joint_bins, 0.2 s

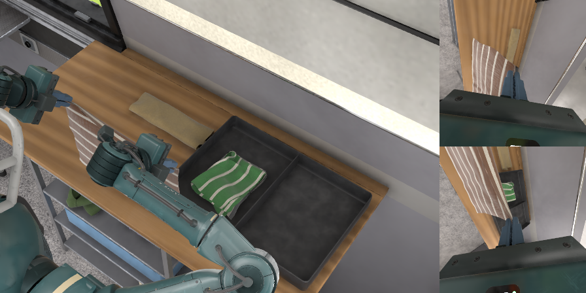R joints 111 46 -71 135 81 -102 -5, 395 -150 334, 68 0 -73, 73 -1 68, 2. L joints 125 48 -85 135 85 -93 -4, 393 147 337, 69 0 -73, 73 0 69, 2. Torso joints 379. Base. Camera -127 -669 1290, 50 38 -78, 60 -80 0

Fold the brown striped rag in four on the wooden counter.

137 128 125 121 157 128 127 0 130 127 133 120 155 122 122 0 128 128 128 128
